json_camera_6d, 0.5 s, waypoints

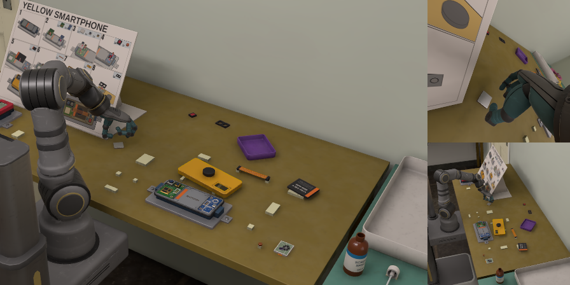R -269 -11 1797, -6 84 54, 98 -4 18, 21, tips 13 16 91, 14 63 92, 6 36 62. Base. Camera 991, 6 -85 -53
{"arm": {"position": [-0.269, -0.011, 1.797], "rotation": [-0.168, -0.539, 0.826, 0.984, -0.037, 0.176], "gripper": 0.021, "thumb": [0.013, 0.016, 0.091], "index": [0.014, 0.063, 0.092], "middle": [0.006, 0.036, 0.062]}, "base": [0.000, 0.000, 0.000]}

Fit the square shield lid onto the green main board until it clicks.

{"arm": {"position": [-0.273, 0.011, 1.820], "rotation": [-0.233, -0.530, 0.815, 0.971, -0.077, 0.227], "gripper": 0.022, "thumb": [0.014, 0.015, 0.091], "index": [0.014, 0.062, 0.092], "middle": [0.006, 0.037, 0.061]}, "base": [0.000, 0.000, 0.000]}
